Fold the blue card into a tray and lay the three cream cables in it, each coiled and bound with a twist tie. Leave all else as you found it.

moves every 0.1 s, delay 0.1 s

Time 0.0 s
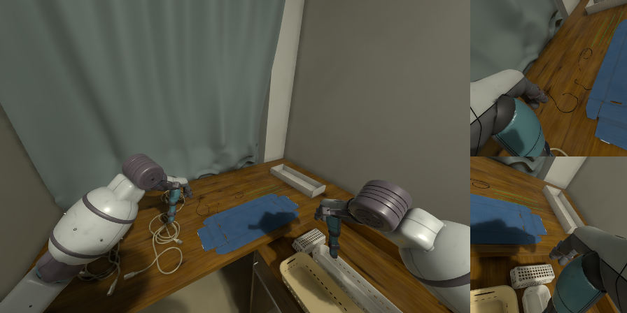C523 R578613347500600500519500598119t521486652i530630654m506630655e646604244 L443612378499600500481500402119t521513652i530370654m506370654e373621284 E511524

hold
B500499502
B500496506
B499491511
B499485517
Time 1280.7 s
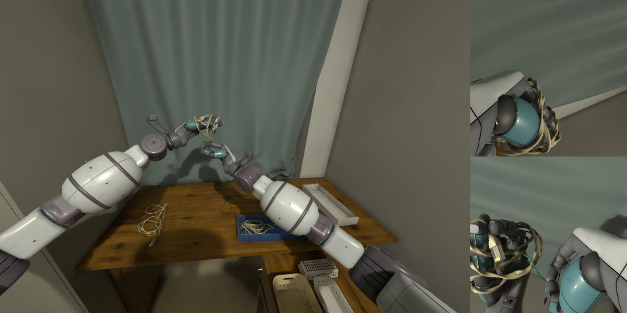C522 R462554411407462500500500600000t523551633i529564635m509556579e590613311 L481529411597477500500500400000t522451655i530434656m506439653e367586299 E500523

R486488501500501526500 L500498500
R486489501499501525500
R491492500499500518500
R496496500500500509500
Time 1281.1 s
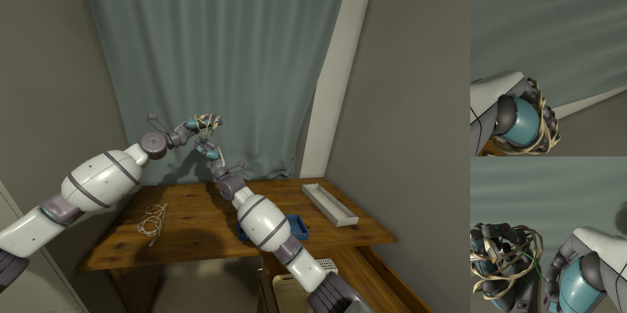C522 R457548411426433500500500600000t523551633i529564635m509556579e563630305 L481528411597477500500500400000t522451655i530434656m506439653e367586299 E500523

hold
hold
hold
hold
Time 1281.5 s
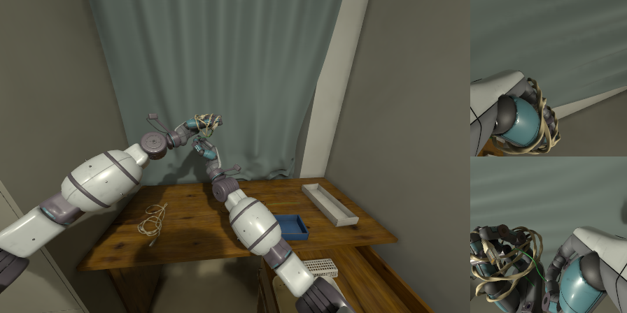C522 R456546411431428500500500600000t523551633i529564635m509556579e557631304 L481528411597477500500500400000t522451655i530434656m506439653e367586299 E500523

R498500499 L498500500
R498500499 L498500500
hold
hold
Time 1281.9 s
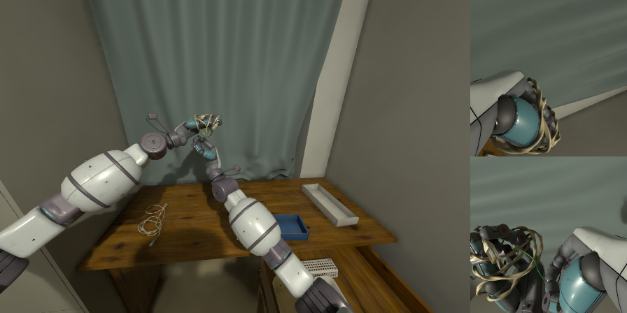C522 R456546411431428500500500600000t523551633i529564635m509556579e557632304 L481528411597477500500500400000t522451655i530434656m506439653e367586299 E500523

hold
Rt504512492i502489492m500499502
Rt502500497i500502497m500498508
Rt501489500i498513500m500499509
Rt501487501i498515501m500499506
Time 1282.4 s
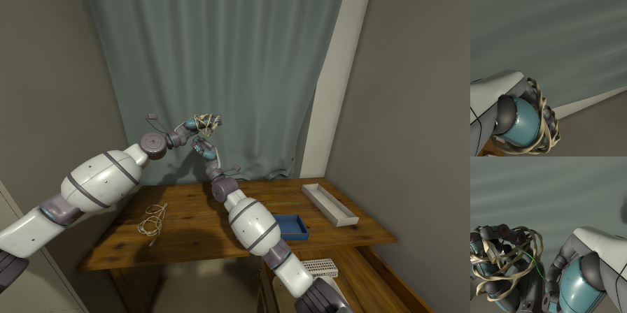C522 R456546411431428500500500600000t523551632i528564634m509555581e557632304 L481528411597477500500500400000t522451655i530434656m506439653e367586299 E500523

Rt501485502i498515502m500500507
Rt500493501i499506501
Rt501498500i500501500
Rt500501500i500498500
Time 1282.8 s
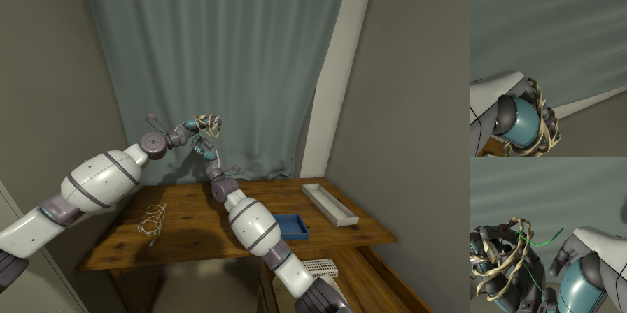C522 R456546411431428500500500600011t524536633i526581635m509554591e557632304 L481528411597477500500500400000t522451655i530434656m506439653e367586299 E500523

hold
Rt500501500
hold
hold
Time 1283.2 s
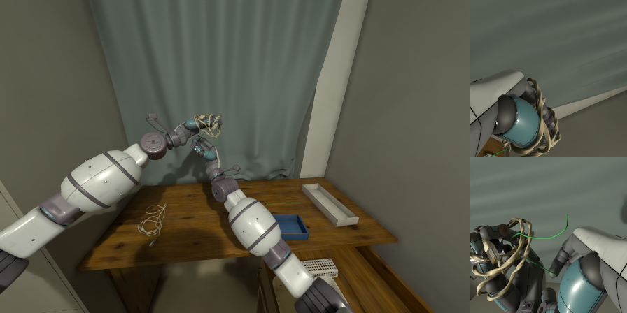C522 R456546411431428500500500600009t524537633i526579635m509554592e557632304 L481528411597477500500500400000t522451655i530434656m506439653e367586299 E500523

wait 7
R501500500
hold
hold
hold
R496506500
R493511500
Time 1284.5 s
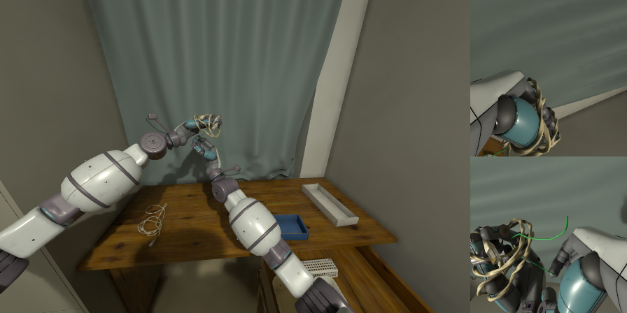C522 R456546411431428500500500600009t524537633i526579635m509554592e557632304 L481528411597477500500500400000t522451655i530434656m506439653e367586299 E500523

R494515498
R499515495
R505518492
R510519489
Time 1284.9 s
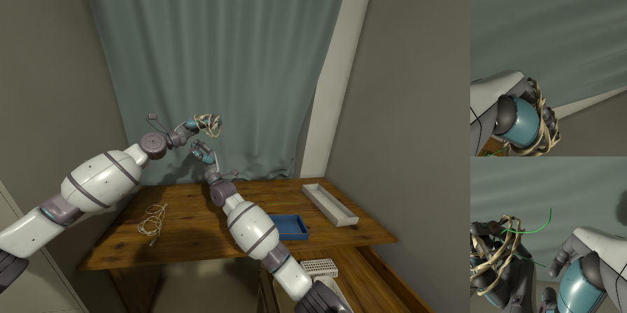C522 R454551410431428500500500600009t524538633i526579635m509554592e557633302 L481528411597477500500500400000t522451655i530434656m506439653e367586299 E500523

R513519488
R512517489500500500500
R507511493
R502504497
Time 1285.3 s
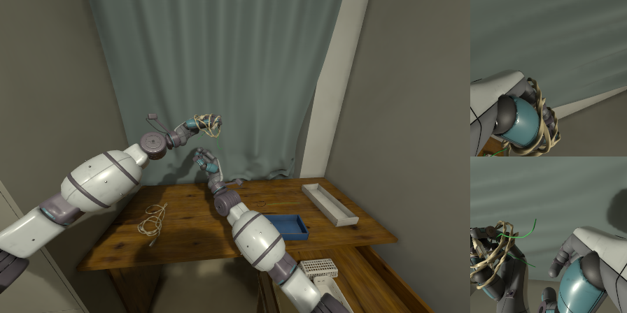C522 R458559406431428500500500600009t524538633i526579635m509554592e562638297 L481528411597477500500500400000t522451655i530434656m506439653e367586299 E500523

hold
hold
hold
hold
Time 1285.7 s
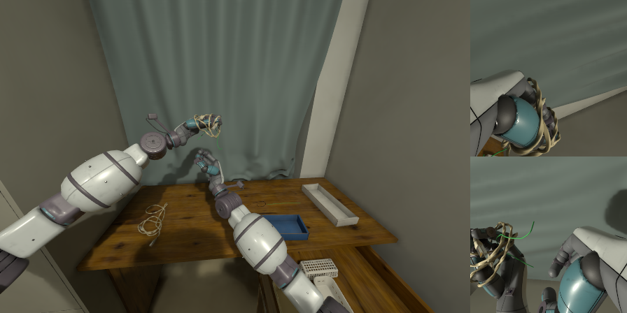C522 R459561405431428500500500600009t524538633i526579635m509554592e563639296 L481528411597477500500500400000t522451655i530434656m506439653e367586299 E500523

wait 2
Rt500499502i499502504
Rt500490511i497513514
Rt500473519i495532519
Rt500459517i497544513
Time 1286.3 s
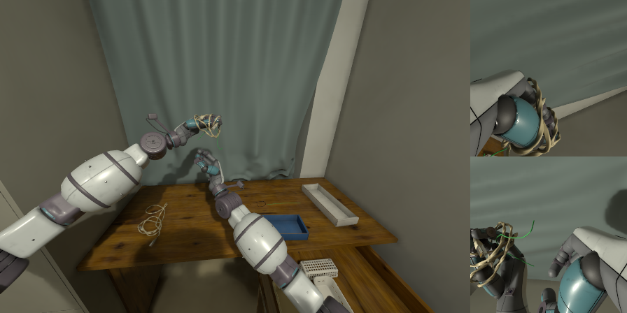C522 R459561405431428500500500600013t524535637i525583641m509554592e563639296 L481528411597477500500500400000t522451655i530434656m506439653e367586299 E500523

Rt500460508i499536503
Rt498474500
Rt497488498
hold
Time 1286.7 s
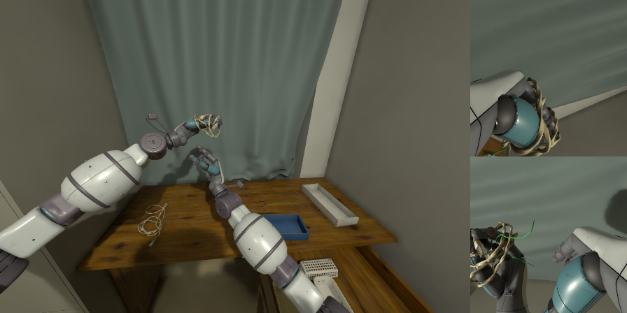C522 R459561405431428500500500600080t524490653i522627654m509554592e563639296 L481528411597477500500500400000t522451655i530434656m506439653e367586299 E500523

hold
hold
R502501497496496505500 L500498502500499500500
R504503495492491509500e502504494 L500497504500497501500
R505504494490489511500e505503494 L500496505500496501500
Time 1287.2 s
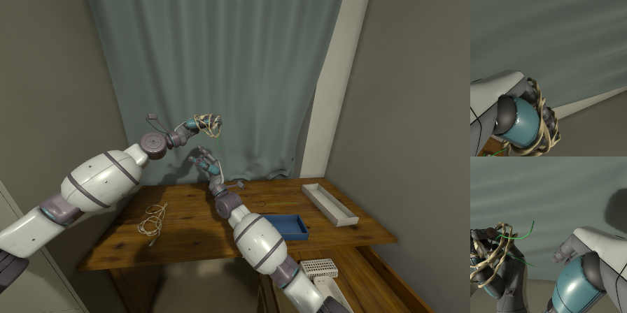C522 R460561404433426500498502600084t521486652i522626654m509554592e563639296 L481528411597477500500500400000t522451655i530434656m506439653e367585299 E500523

R506502494490488512500t500502501i500498501e507501496 L500496504500497501500
R505503494490488512500t500505501i500495501e508502497 L500498505499497501500
R505503495490489511500e508502497 L500498506499496500500
R505501496490489511500t500506501i500496500 L500495505500496500500t501479493i499515494m500503499
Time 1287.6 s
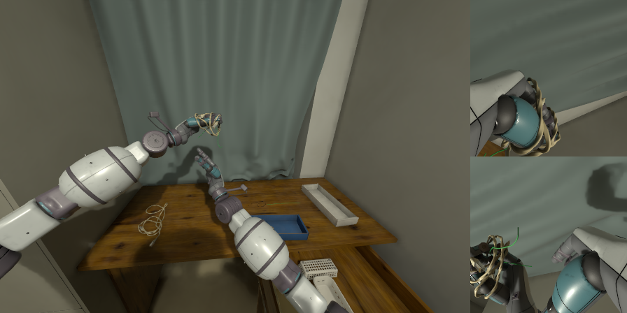C522 R463562402446416502480515597081t522488652i522624655m509554592e565640294 L481527413598478505505500400000t522451655i530434656m506439653e364578300 E500523

R505500496489489511500t500505501 L500495504500497501500t501481494i499514495m500502499
R505501496489488510500 L500497505500497501500
R505500496489488510500 L500497505500496501500
R505498497490489511500 L501496505500496501500
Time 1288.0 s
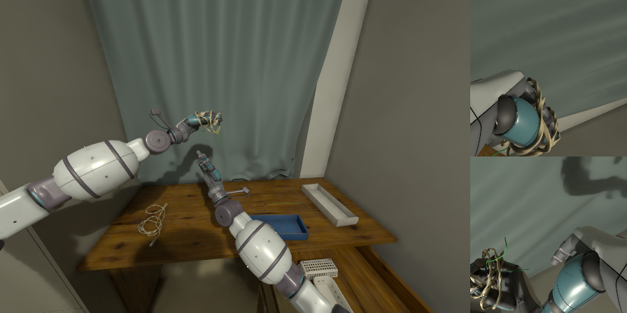C522 R465562401459409508462525589072t522494654i522620655m509554592e568641293 L481526416597479510510500400000t522451655i530434656m506439653e361567300 E500523

R505499498489489511500 L498495505500496501500t501479493i500515495m501503499
R505498498489489510500t500502501i500495501m500500499e513495504 L498497506499497501500t502476491i499517493m501504498e499459499
R505497499489489509500t500501500i499500500m500500501e515494505 L498498506499497501500t501478492i499516494e501466500
R505496501489488510500e511495503 L499496506500496501500t500479493i499515495m500503499e503469500
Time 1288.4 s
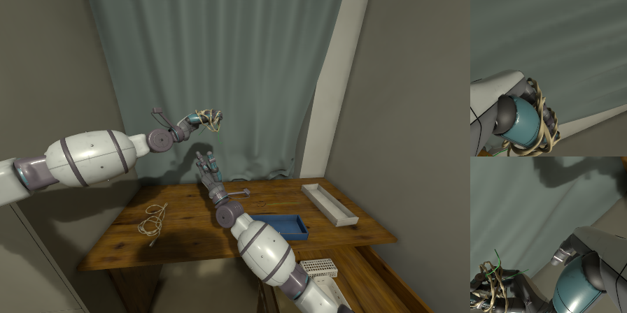C522 R467562400471406516446530579072t522495654i522620655m509554592e572640293 L481524418597479514514500401000t523451655i530435656m506439654e359546299 E500523

R505496500489488510500t500500499e507497501 L500497506500496501500t501481494i500515495e504474500
R505494500489489509500e507497501 L501496505500496501500t501479493
R504494500489489509500 L500496505499496501500t500480493
R504493501488488509500e509494504 L500496505500497501500t500479493i498515495m500504498
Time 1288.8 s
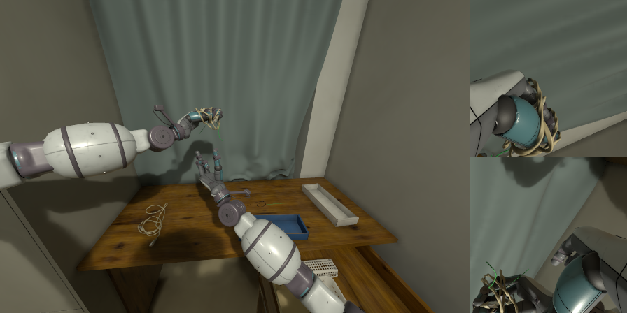C522 R470560401482406529428533561071t522496654i521620655m509554593e576639293 L480523420596480520520500402000t523451655i531435656m506438654e360535299 E500523

R504494502488488509500e512491506 L500496505500497501500
R504494503488489509500e511492505 L500498506499496500500t500480493i498514495
R504492504488489509500e507494504 L500496505500496500500t500478493i498514495
R505491503488489509500e507493504 L501497505500497501500t500475491i497516494m501505497
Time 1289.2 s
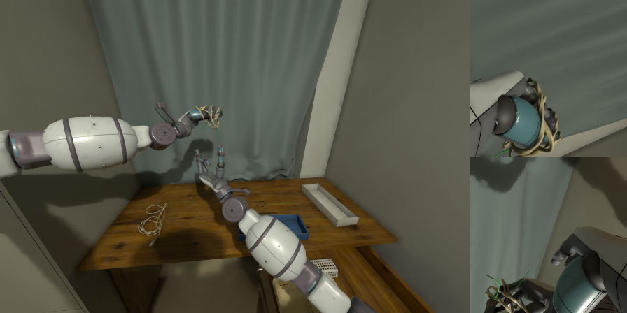C522 R472558402488409540416531544071t522496653i521620655m509554593e580636295 L480521422595480524524500403000t523451655i532436655m505438654e362528299 E500523

R504491504488488508500e506495504 L500497505500497501500
R504490505488488508500e503496503 L500495505500496501500t501474490i498517493
R503491506488488508500e503495504 L500497505499496500500t501480493i500514495m501503498
R503489505488489508500e510487509 L500495505500496500500
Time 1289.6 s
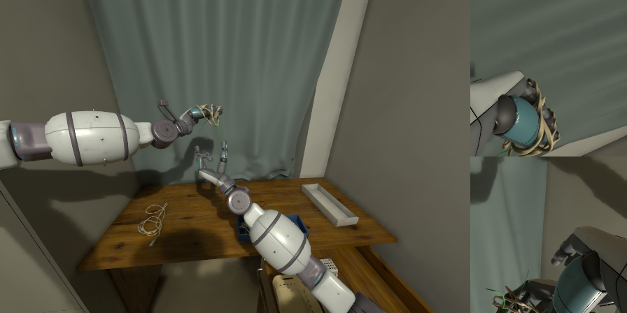C522 R474554404491418556406525522071t522496653i521620655m509554593e582634297 L480520425594481529529500404000t522451655i529435656m506439654e364522300 E500523

R503489506488489508500 L500497505500496501500
R503489507487488508500 L500497505500496501500
R503488507487488507500e518477514 L500496505500497501500t500479493m500505498
R503487508487489507500 L500497506500497500500t500480493
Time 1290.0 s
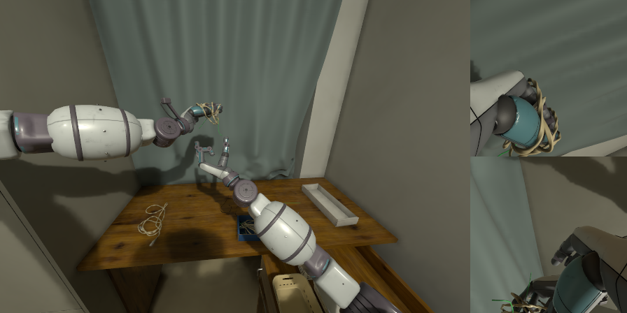C522 R475550407490428569401515502071t522496653i521620655m509554593e586628301 L480518427592482534535500406000t523451655i531435656m506438654e367517300 E500523

R502487508487488507500 L500497505499496500500
R502486509487488507500 L500497505499496500500
R502485509487488507500 L500495505500496501500t500479493
R501485510487488507500 L501498505500497501500t500480493
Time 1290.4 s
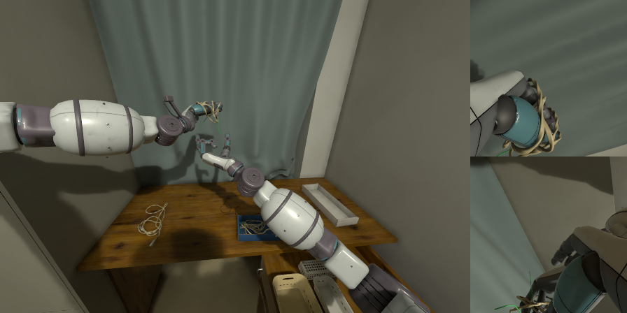C522 R476545411485440579401503483071t522496653i521620655m509554593e592618306 L480517430590482539539500408000t523451655i531435656m506438654e370512301 E500523

R500485510487488507500 L501496505500497500500m500504498
R500484511487488506500 L500496505500496500500
R501485511487489505500 L500497505500496501500
R501490506492493503500 L500498503
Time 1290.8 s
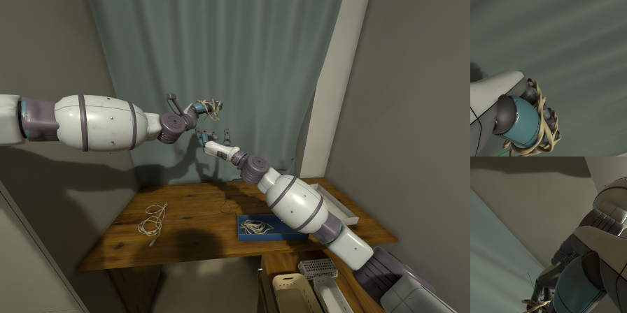C522 R476540415478452585405490469071t522496653i521620655m509554593e596608312 L480516432589482542543500410000t523451655i531435656m506438654e372508301 E500523

R500497502
R499501500
hold
R500500500500500500500
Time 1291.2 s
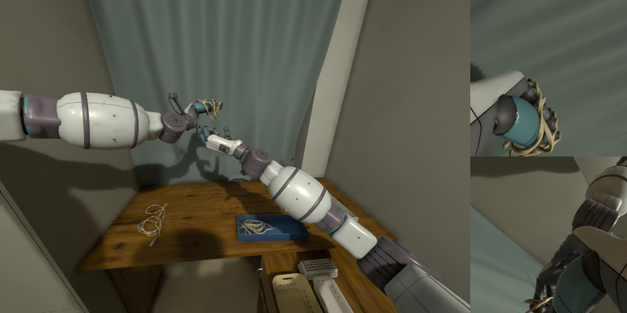C522 R476537417472460587409483463071t522496653i521620655m509554593e598602314 L480515433588483545545500411000t523451655i531435656m506438654e373507302 E500523

hold
L502500499
L503500499
hold
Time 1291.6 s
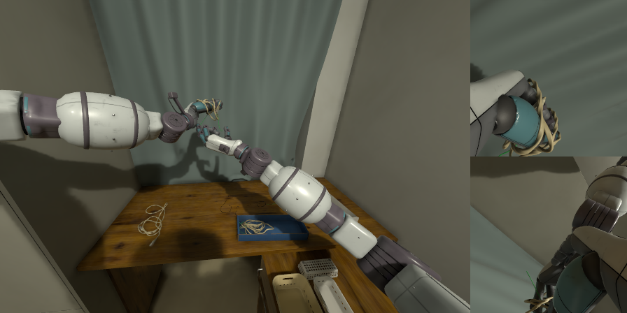C522 R476537417472460587409483463071t522496653i521620655m509554593e598602314 L480515433588483545545500411000t523451655i531435656m506438654e373507302 E500523

hold
hold
hold
R498500507
R497501514t500508501i501492501m500500498
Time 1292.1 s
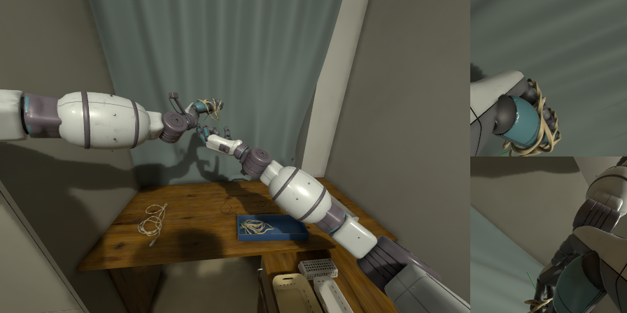C522 R476537417472460587409483463071t522496653i521620655m509554593e598602314 L480515433588483545545500411000t523451655i531435656m506438654e374507302 E500523

R496502517t500501500i501499500m499500500
R496502517t500504501i501496501m500500499
R497500515t500512501i500489501m500500497
R498499513t500501499i500500499m500500501
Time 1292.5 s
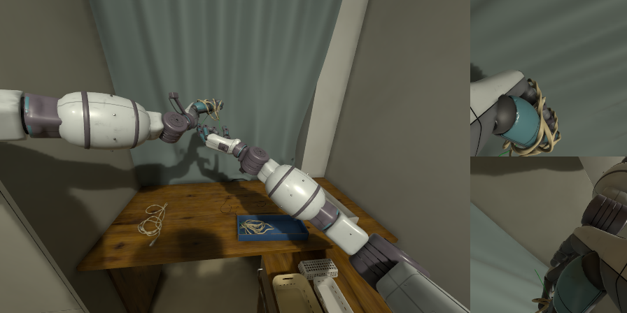C522 R475537423472460587409483463065t522499654i522616655m508554592e594603316 L480515433588483545545500411000t523451655i531435656m506438654e374507302 E500523

R497499512t500505500i500495500m500500499
R497499512t500493499i500507499m500500502 L500500500
R497499512
R497499511t500496499
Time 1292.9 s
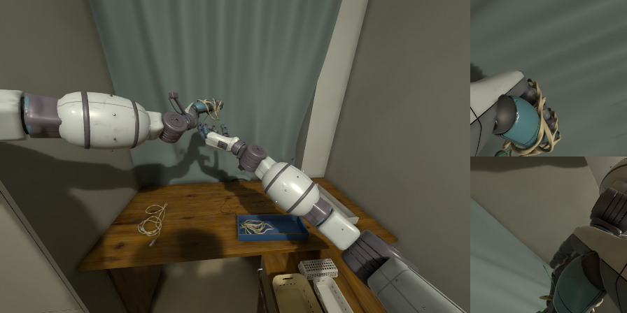C522 R473537429472460587409483463059t522504654i522611655m509554592e589602318 L480515433588483545545500411000t523451655i531435656m506438654e374507302 E500523

hold
hold
hold
hold
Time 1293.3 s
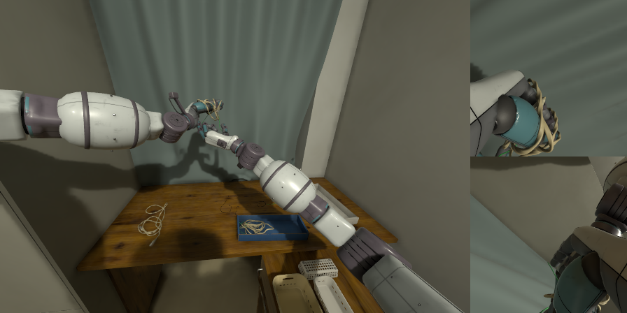C522 R473537432472460587409483463065t522500653i522616655m509554593e587601319 L480515433588483545545500411000t523451655i531435656m506438654e374507302 E500523

hold
hold
R500499502t500502500i500501500
R500497502t500507501i500495501m500500499
R501496502t500501500i500499500m500500501
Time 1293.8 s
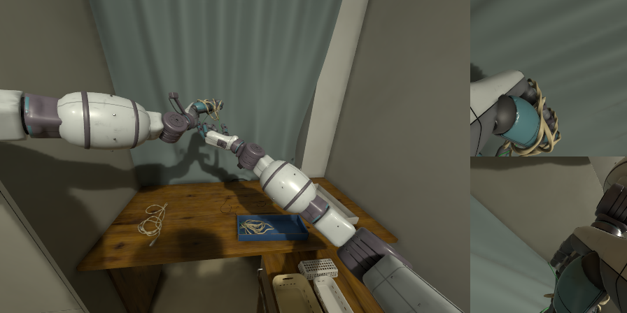C522 R473537432472460587409483463064t522500653i522616655m509554593e587601319 L480515433588483545545500411000t523451655i531435656m506438654e374507302 E500523

R501497502t500503500i500498500m499500500
R501497502t500511500i500491500m500500498
R501498501t500502500i500500499m500501500
R501498501t500502500i500498499m500500501
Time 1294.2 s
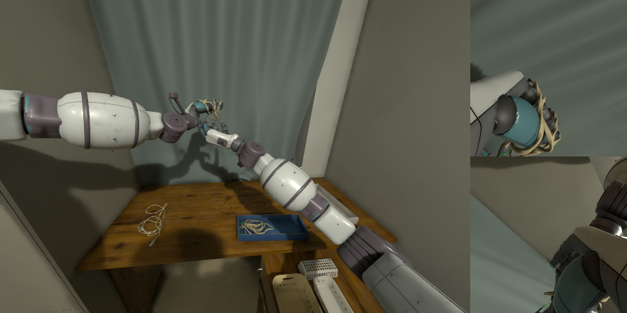C522 R473535433472460587409483463060t522504653i522613655m508554593e587599320 L480515433588483545545500411000t523451655i531435656m506438654e374507302 E500523

R502499501500501500500t500501500i500500499m500500501
R502499501t500514500i500487501m500500498
R502500501500501499500t500499500i500498500m501500500
Rt500500499i500497500m500500501
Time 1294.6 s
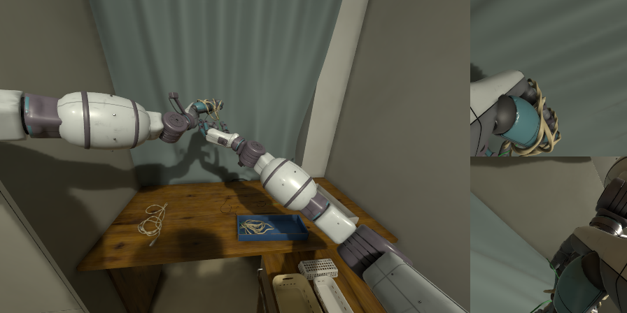C522 R474535433473460587408483464049t522511654i522607655m508555592e588599320 L480515433588483545545500411000t523451655i531435656m506438654e374507302 E500523

R501499500t500499500i500498500
R501501500501501499500t500507500i500492500
Rt500510500i500490500
Rt500505500i500494500
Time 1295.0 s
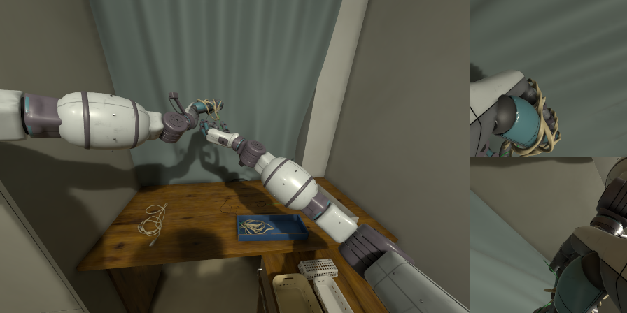C522 R474535434473460588408484465044t522514653i522601655m508554593e588598320 L480515433588483545545500411000t523451655i531435656m506438654e374507302 E500523

R501500500t500511499i501489499m500500498
R501501500500501499500t501522496i502479496m500499496
Rt502530493i504471493
R500501500t502526494i504476494m500500496
